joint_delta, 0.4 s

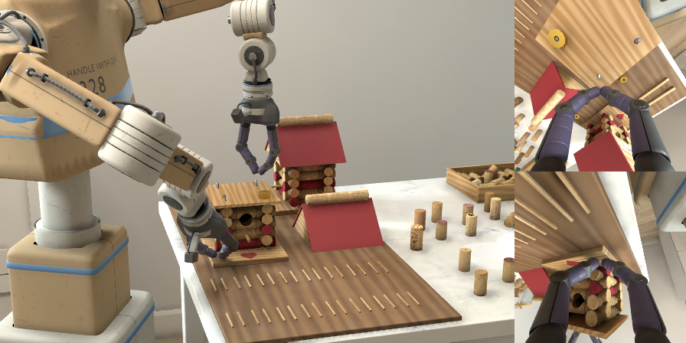R joints 71 19 -114 105 -21 -19 -18, 292 33 36, 6 65 -76, -100 9 0, 2, tips 0 -10 146, 0 9 146. L joints 109 27 -112 118 -70 7 162, 338 203 159, 0 0 -100, -96 30 0, 0, tips 0 8 146, 0 -7 146. Torso joints 495. Base. Camera 706 -1444 658, -21 93 -29, 98 22 -1

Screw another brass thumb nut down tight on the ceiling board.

R495495498490500503498504t500497502i500501501 L506527492541503488360535t500519500i500481500 B500500500
